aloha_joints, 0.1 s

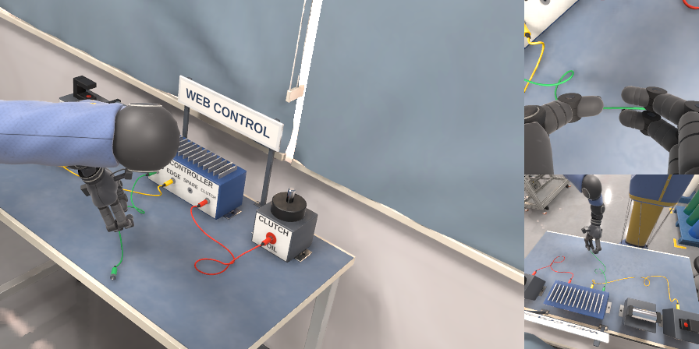R joints 104 53 -124 131 -61 -38 -72, 673 -293 898, 50 -5 -87, -52 -81 -26, 19, tips 0 -21 158, 15 20 160, -15 20 160. Torso joints 718. Camera -152 -1418 1925, 66 54 -52, 69 -71 13
[1.823, 0.920, -2.172, 2.292, -1.058, -0.657, -1.258, 0.13, 0.000, -0.021, 0.158, 0.015, 0.020, 0.160, -0.015, 0.020, 0.160, 0.718]

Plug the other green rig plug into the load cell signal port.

[1.825, 0.975, -2.157, 2.305, -1.114, -0.588, -1.640, 0.12, 0.000, -0.021, 0.158, 0.015, 0.021, 0.160, -0.015, 0.021, 0.160, 0.718]
